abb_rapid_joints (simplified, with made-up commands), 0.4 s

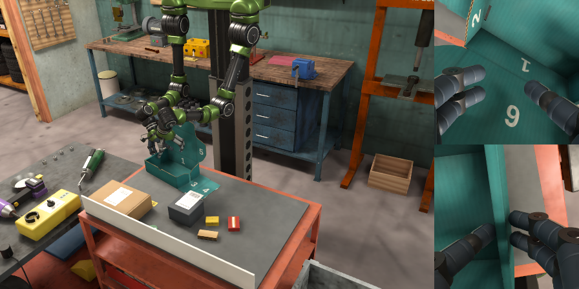R joints -8 -1 98 40 -81 102, 481 -93 898, 9 4 -99, -12 -99 -5, 12, tips 0 -19 146, 12 11 147, -12 9 147. L joints -12 21 87 35 -107 138, 500 74 1003, -42 10 -90, 25 -94 -22, 37, tips 0 26 144, 12 -28 146, -12 -28 146. Torso joints 748. Base. Camera 1650 1180 1968, -69 -51 -52, -57 82 -4
T_ROB_R: MoveAbsJ [-7.6,-1.5,98.4,40.5,-81.3,102.3], v10, fine, tool0;
T_ROB_R: g_MoveTo 11.7;
T_ROB_R: Set_thumb [0.0,-18.8,145.5];
T_ROB_R: Set_index [11.5,10.6,146.6];
T_ROB_R: Set_middle [-11.5,9.4,146.8];
T_ROB_L: MoveAbsJ [-11.7,20.6,87.2,35.3,-107.5,138.3], v10, fine, tool0;
T_ROB_L: g_MoveTo 37.0;
T_ROB_L: Set_thumb [0.0,25.9,144.3];
T_ROB_L: Set_index [11.5,-28.5,145.9];
T_ROB_L: Set_middle [-11.5,-27.9,145.9];
Set_torso [747.9];
Set_base [0.0,0.0,0.0];

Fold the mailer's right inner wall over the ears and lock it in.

T_ROB_R: MoveAbsJ [-7.6,-1.5,98.2,40.5,-81.2,102.2], v10, fine, tool0;
T_ROB_R: g_MoveTo 2.5;
T_ROB_R: Set_thumb [0.0,-10.0,142.1];
T_ROB_R: Set_index [11.5,2.9,143.6];
T_ROB_R: Set_middle [-11.5,1.1,143.6];
T_ROB_L: MoveAbsJ [-24.1,16.7,96.1,21.1,-110.0,131.1], v150, fine, tool0;
T_ROB_L: g_MoveTo 27.2;
T_ROB_L: Set_thumb [0.0,21.2,145.5];
T_ROB_L: Set_index [11.5,-21.6,146.7];
T_ROB_L: Set_middle [-11.5,-21.0,146.8];
Set_base [0.0,0.2,0.0];
